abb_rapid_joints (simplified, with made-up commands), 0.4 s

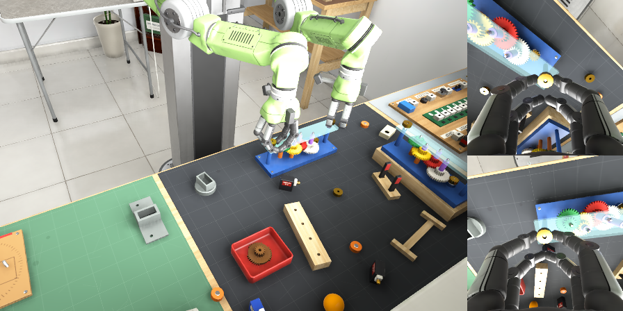R joints -23 -32 84 45 38 -117 -22, 440 -54 99, 5 -1 -100, 11 99 0, 19, tips 18 -18 146, 18 17 146, -18 5 142, -18 -6 142. L joints -6 -29 64 73 46 -132 -1, 436 167 99, 4 3 -100, -58 81 0, 20, tips 19 18 147, 18 -18 147, -18 -9 144, -18 8 143. Torso joints 726. Base. Camera 953 -506 688, -61 39 -69, 49 87 6
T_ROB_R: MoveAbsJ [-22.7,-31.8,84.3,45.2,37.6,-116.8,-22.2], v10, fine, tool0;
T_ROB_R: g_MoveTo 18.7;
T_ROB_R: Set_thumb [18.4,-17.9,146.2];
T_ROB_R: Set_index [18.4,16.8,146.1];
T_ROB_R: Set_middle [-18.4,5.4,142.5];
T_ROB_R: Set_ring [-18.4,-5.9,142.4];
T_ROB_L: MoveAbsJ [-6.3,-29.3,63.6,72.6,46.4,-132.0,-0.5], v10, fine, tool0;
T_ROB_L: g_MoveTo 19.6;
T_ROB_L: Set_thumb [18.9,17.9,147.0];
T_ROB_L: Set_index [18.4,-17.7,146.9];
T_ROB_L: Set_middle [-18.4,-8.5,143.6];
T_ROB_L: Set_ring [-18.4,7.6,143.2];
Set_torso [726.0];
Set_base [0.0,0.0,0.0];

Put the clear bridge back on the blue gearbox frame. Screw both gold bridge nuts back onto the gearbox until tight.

T_ROB_R: MoveAbsJ [-22.3,-35.8,92.4,37.9,35.2,-115.2,30.5], v100, fine, tool0;
T_ROB_R: g_MoveTo 4.0;
T_ROB_R: Set_thumb [18.3,-6.7,141.8];
T_ROB_R: Set_index [18.4,0.8,139.9];
T_ROB_R: Set_middle [-18.4,1.1,140.1];
T_ROB_R: Set_ring [-18.4,-1.0,140.0];
T_ROB_L: MoveAbsJ [-7.1,-25.6,56.6,78.1,50.7,-134.5,-51.7], v80, fine, tool0;
T_ROB_L: g_MoveTo 5.6;
T_ROB_L: Set_thumb [18.5,13.5,146.1];
T_ROB_L: Set_index [18.4,-12.2,145.4];
T_ROB_L: Set_middle [-18.4,-14.0,145.2];
T_ROB_L: Set_ring [-18.4,13.1,144.9];
Set_base [-0.1,0.1,0.0];
